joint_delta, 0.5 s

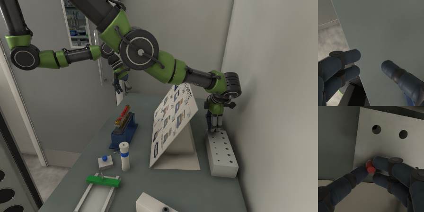R joints 22 37 36 40 -73 84, 643 -378 77, -2 -3 -100, -46 -89 3, 5, tips 0 -12 145, 12 11 146, -12 9 146. L joints -13 -6 104 26 -71 118, 465 108 119, 11 13 -99, 37 -93 -8, 26, tips 0 22 145, 12 -21 147, -12 -21 147. Torso joints 825. Base. Camera 68 -754 533, 53 70 -47, 80 -60 2

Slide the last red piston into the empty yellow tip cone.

R500472593489450543497t500502499i500497499m500500500 L500500500500500500499t500500500i500500500m500499500 B500500500
